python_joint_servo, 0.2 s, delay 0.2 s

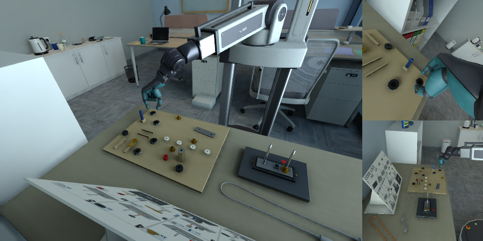R joints 28 78 56 -30 -54 65, 571 -343 63, 10 3 -99, 21 -98 -1, 16, tips 15 23 122, 15 72 123, 6 36 86, -8 31 78, -18 32 70. Torso joints 690. Base. Camera 1068 87 443, -70 -40 -59, -46 89 -6
arm.servo_j([0.483, 1.367, 0.056, -0.527, -0.934, 1.133])
arm.gripper.move(0.016)
arm.move_thumb(0.015, 0.023, 0.122)
arm.move_index(0.015, 0.072, 0.123)
arm.move_middle(0.006, 0.036, 0.086)
arm.move_ring(-0.008, 0.031, 0.078)
arm.move_little(-0.018, 0.032, 0.070)
torso.move(0.690)
base.move(0.000, 0.000, 0.000)

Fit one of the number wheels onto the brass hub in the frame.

arm.servo_j([0.443, 1.371, 0.096, -0.659, -1.261, 1.639])
arm.move_ring(-0.008, 0.031, 0.077)
